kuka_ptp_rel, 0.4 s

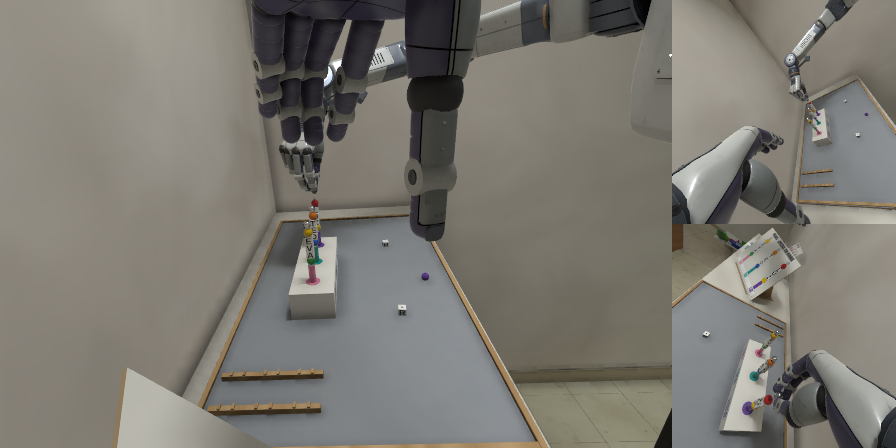R joints 79 64 -90 81 120 -59 -64, 563 -340 208, 0 0 -100, 35 94 0, 2, tips 15 37 124, 24 56 126, 6 52 124, -10 43 56, -22 42 51. L joints 43 49 -24 120 88 -76 -15, 479 151 363, 11 -23 -97, -40 88 -26, 96, tips 15 12 123, 21 -106 124, 4 -106 125, -13 -107 122, -28 -104 102. Torso joints 847. Base. Camera 493 349 408, 3 -92 -39, -100 -1 -7

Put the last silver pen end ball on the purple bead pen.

R: PTP_REL {A1 -1.67, A2 -0.32, A3 -0.01, A4 -0.45, A5 -0.22, A6 1.80, A7 -0.08}
R: GRIP(0.0)
L: PTP_REL {A1 -0.05, A2 0.05, A3 0.04, A4 0.02, A5 0.04, A6 0.02, A7 -0.02}
